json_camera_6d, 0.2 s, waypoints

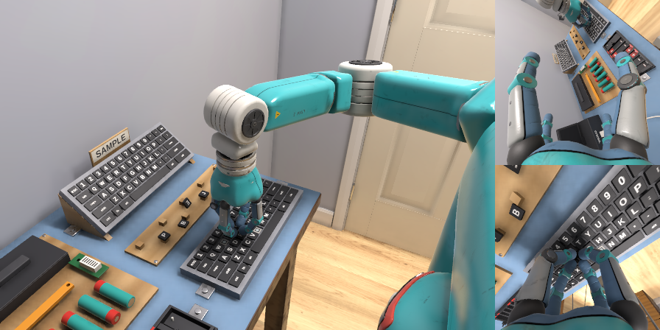R -19 104 654, -1 82 57, 88 28 -38, 10, tips 0 -12 122, 12 0 123, 0 12 122, -11 0 122. L -218 119 241, 11 -5 99, 89 46 -8, 126, tips 0 73 123, 73 0 123, 0 -73 123, -73 0 123. Base. Camera 501, 2 -82 -58
{"right": {"position": [-0.019, 0.104, 0.654], "rotation": [0.466, -0.503, 0.728, 0.885, 0.276, -0.376], "gripper": 0.010, "thumb": [0.000, -0.012, 0.122], "index": [0.012, 0.000, 0.123], "middle": [0.000, 0.012, 0.122], "ring": [-0.011, 0.000, 0.122]}, "left": {"position": [-0.218, 0.119, 0.241], "rotation": [0.448, -0.889, -0.095, 0.887, 0.455, -0.077], "gripper": 0.126, "thumb": [0.000, 0.073, 0.123], "index": [0.073, 0.000, 0.123], "middle": [0.000, -0.073, 0.123], "ring": [-0.073, 0.000, 0.123]}, "base": [0.000, 0.000, 0.000]}

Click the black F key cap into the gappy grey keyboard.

{"right": {"position": [-0.044, 0.088, 0.651], "rotation": [0.453, -0.507, 0.734, 0.891, 0.271, -0.363], "gripper": 0.008, "thumb": [0.000, -0.009, 0.123], "index": [0.009, 0.000, 0.124], "middle": [0.000, 0.009, 0.123], "ring": [-0.009, 0.000, 0.123]}, "left": {"position": [-0.217, 0.119, 0.241], "rotation": [0.449, -0.889, -0.095, 0.887, 0.456, -0.076], "gripper": 0.126, "thumb": [0.000, 0.073, 0.123], "index": [0.073, 0.000, 0.123], "middle": [0.000, -0.073, 0.123], "ring": [-0.073, 0.000, 0.123]}, "base": [0.000, 0.000, 0.000]}
